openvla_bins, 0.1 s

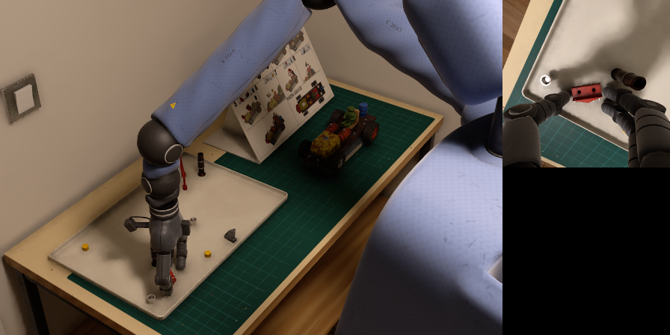R -176 233 1581, 1 81 59, 9 -59 80, 56, tips 0 -40 177, 15 38 178, -15 39 178. Base. Camera 1151, -1 -80 -59

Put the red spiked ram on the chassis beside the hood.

128 128 128 128 128 128 90 128 131 128 128 125 128 128 124 128 128 128 128
